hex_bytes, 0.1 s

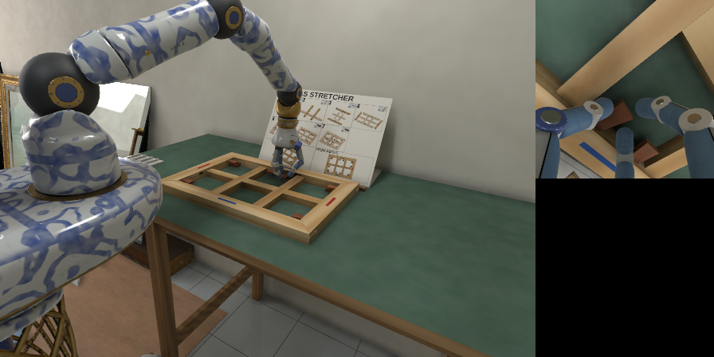R 65 369 956, -1 100 1, -98 -1 20, 27, tips 0 -21 147, 18 11 147, -19 11 147. Base. Camera 404, 1 38 92, 100 -3 0

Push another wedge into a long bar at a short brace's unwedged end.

83E8747F080981A872CE3800800800800800800800800800800800800
